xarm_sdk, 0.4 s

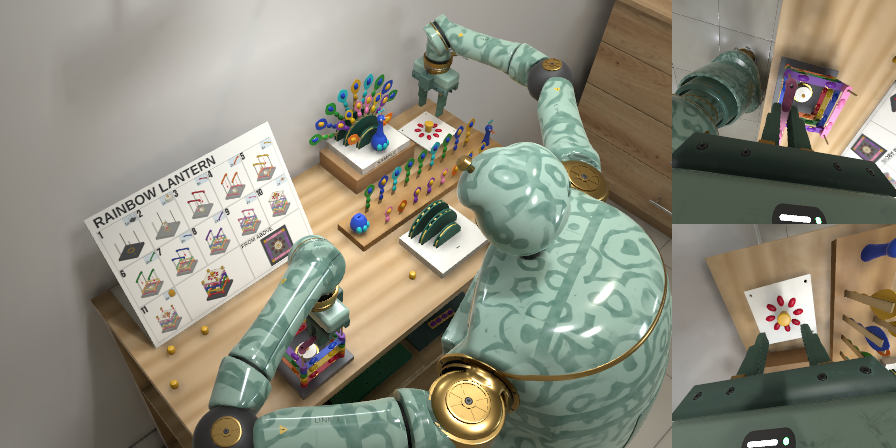R 521 -599 97, 0 0 -100, -96 27 0, 46. L 394 150 156, 0 0 -100, 96 -29 0, 11. Base. Camera 55 659 1166, 33 -56 -76, -86 -51 0
right.set_servo_cartesian([521.3, -598.6, 96.9, -179.8, 0.3, -105.7])
right.set_gripper_position(354)
left.set_servo_cartesian([394.0, 149.7, 155.8, 179.9, -0.2, 73.0])
left.set_gripper_position(84)
base.move(0.0, 0.0, 0.0)

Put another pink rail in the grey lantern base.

right.set_servo_cartesian([521.3, -598.4, 96.6, -179.6, 0.2, -105.7])
left.set_servo_cartesian([393.1, 150.0, 151.3, 179.9, -0.2, 73.0])
left.set_gripper_position(0)
base.move(0.0, 0.1, 0.0)
